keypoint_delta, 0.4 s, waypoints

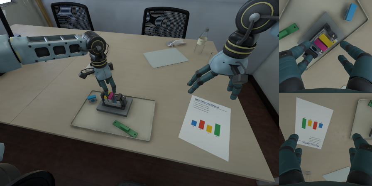R 242 292 278, 0 100 0, -98 0 20, 112, tips 19 -66 131, 19 66 131, -19 66 131, -19 -66 131. L -158 418 408, 1 100 0, -54 1 84, 60, tips 19 38 131, 19 -38 130, -19 -39 131, -19 39 131. Base. Camera 554, 0 75 67, 100 0 0

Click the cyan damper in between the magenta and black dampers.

R500500500 L419504525469500442533499560t500500500m500500500r500500500 B500500500
